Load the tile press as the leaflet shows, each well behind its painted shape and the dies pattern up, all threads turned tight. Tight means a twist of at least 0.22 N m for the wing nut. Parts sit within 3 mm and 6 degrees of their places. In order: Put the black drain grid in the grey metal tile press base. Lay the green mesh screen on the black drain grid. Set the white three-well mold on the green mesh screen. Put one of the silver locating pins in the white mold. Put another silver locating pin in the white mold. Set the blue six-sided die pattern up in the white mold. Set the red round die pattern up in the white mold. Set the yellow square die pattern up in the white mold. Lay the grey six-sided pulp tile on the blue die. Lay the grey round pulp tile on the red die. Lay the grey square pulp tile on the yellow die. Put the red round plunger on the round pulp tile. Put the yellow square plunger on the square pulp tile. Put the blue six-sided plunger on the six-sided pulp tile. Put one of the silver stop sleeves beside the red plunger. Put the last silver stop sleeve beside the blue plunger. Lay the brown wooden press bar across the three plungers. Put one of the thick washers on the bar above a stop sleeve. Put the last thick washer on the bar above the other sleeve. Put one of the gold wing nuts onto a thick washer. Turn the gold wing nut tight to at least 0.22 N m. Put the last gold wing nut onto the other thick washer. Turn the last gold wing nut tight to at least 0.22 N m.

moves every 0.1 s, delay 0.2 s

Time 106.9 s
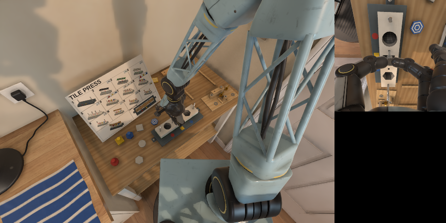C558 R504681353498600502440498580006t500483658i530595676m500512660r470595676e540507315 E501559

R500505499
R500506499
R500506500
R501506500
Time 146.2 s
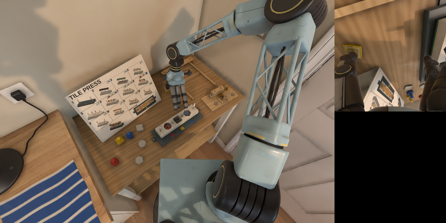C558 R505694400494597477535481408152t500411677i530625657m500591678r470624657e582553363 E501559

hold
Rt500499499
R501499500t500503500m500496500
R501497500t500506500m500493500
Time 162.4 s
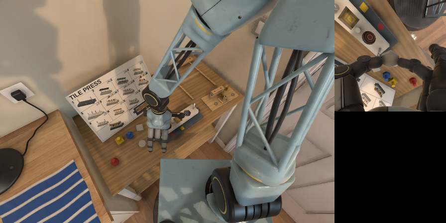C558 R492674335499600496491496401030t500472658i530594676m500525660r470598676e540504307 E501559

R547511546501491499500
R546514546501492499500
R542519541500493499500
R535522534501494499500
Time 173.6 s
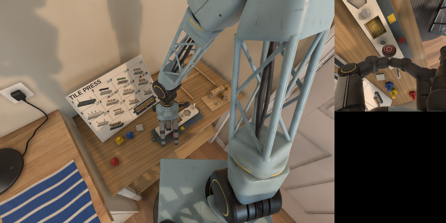C558 R498682347500600497512497401000t500487658i530613666m500507660r470611667e535509316 E501559

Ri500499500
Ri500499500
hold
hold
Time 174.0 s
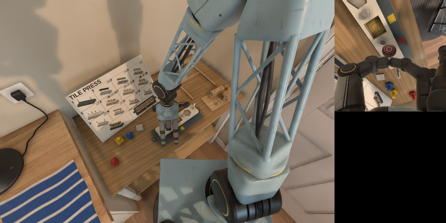C558 R498682347500600497512497401000t500487658i530611668m500507660r470610668e535509316 E501559

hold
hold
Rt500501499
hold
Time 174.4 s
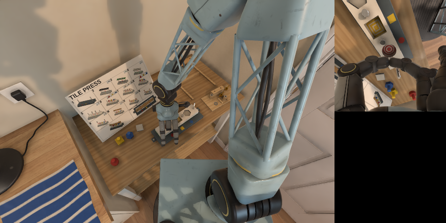C558 R498682347500600497512497401000t500487658i530610668m500507660r470610668e535509316 E501559

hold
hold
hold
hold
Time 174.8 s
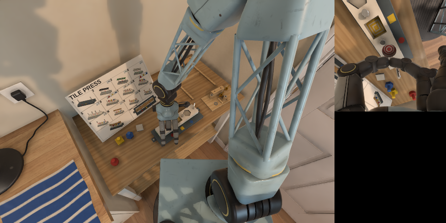C558 R498682347500600497512497401000t500486658i530610668m500507660r470610668e535509316 E501559

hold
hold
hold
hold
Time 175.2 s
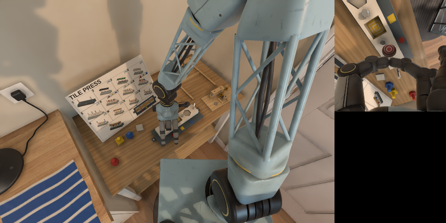C558 R498682347500600497512497401000t500486658i530610668m500507660r470610668e535509316 E501559

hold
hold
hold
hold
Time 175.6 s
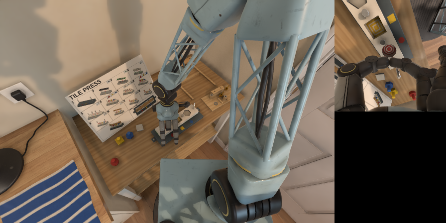C558 R498682347500600497512497401000t500486658i530610668m500507660r470610668e535509316 E501559

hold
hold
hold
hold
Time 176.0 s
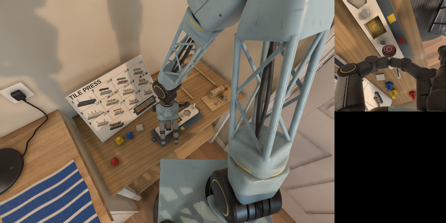C558 R498682347500600497512497401000t500486658i530610668m500507660r470610668e535509316 E501559

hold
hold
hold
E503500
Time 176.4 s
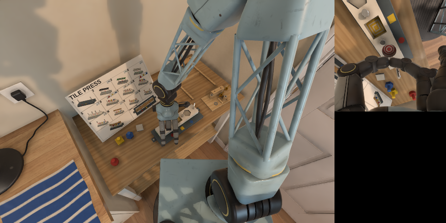C558 R498682347500600497512497401000t500486658i530610668m500507660r470610668e535509316 E501559

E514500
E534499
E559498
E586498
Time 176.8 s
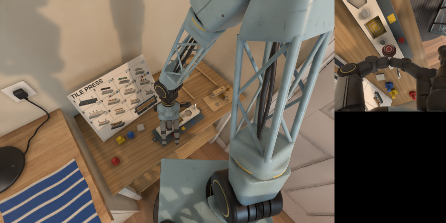C558 R500682347500600497510497401000t500486658i530610668m500507660r470610668e537509315 E503559

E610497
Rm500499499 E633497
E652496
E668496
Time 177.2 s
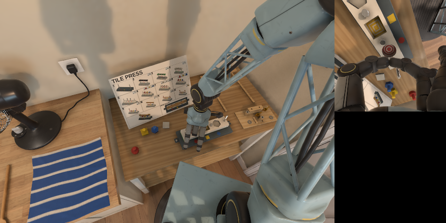C558 R539682340499600497476497403000t500486658i530610668m500507660r470610668e562509298 E522558

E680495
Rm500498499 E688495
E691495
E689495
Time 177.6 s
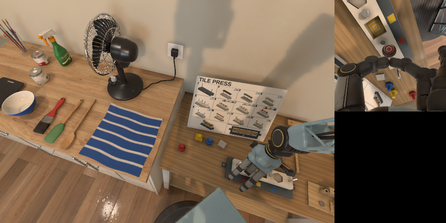C557 R599683291498600498420497441000t500487658i530610668m500507660r470610668e590509243 E562557

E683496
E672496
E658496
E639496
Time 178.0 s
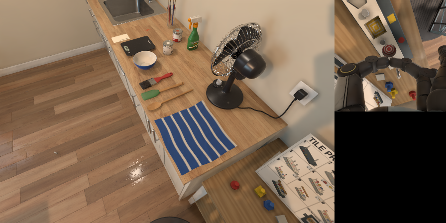C555 R611683204497600500401497514000t500487658i530610668m500507660r470610668e571509177 E606556

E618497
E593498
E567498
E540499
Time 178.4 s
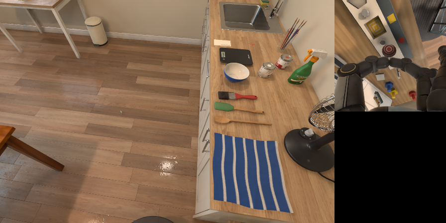C555 R574683144498600502428497569000t500487658i530610668m500507660r470610668e526510145 E642555

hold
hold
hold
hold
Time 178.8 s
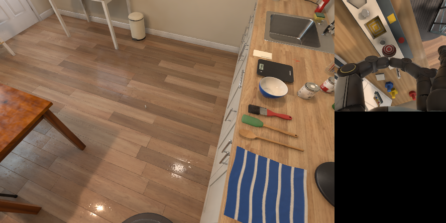C554 R561683135498600502438497578000t500487658i530610668m500507660r470610668e514510143 E650555

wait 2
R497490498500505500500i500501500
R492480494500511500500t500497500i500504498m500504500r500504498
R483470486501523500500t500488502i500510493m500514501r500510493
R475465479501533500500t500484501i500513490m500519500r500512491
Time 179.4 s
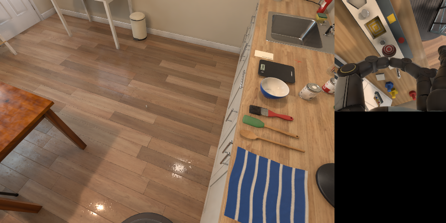C554 R560682135498600502440497580000t500487658i530610668m500507660r470610668e512509143 E650555

R473462476501541500500t500485501m500518500r500510492
R474461478501544501500m500511500
R476461479502545501500
R477460479501544501500
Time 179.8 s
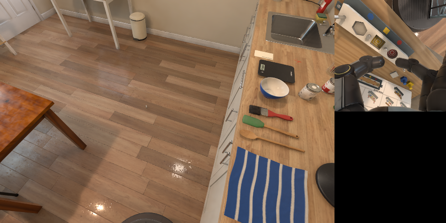C554 R552669127500600504478496597026t500474659i530623659m500523660r470622659e497502152 E650555

R478460482501539500500t500499499
R481464484501532500500t500500499
R486478487501522501500
R491492491500512501500
